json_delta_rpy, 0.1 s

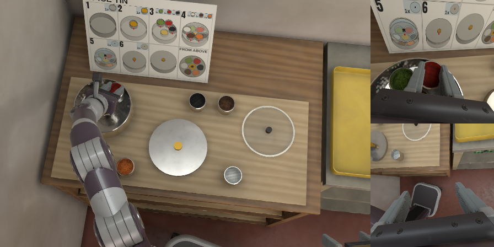R 310 -264 279, 30 31 -90, 41 -90 -18, 94. L 543 504 99, 71 -1 -70, -2 -100 0, 32. Base. Camera 126 115 1423, 28 9 -96, 35 -94 1

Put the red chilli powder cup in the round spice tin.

{"left": {"position": {"x": -0.5, "y": 1.9, "z": -7.1}, "grip": 0.37}}
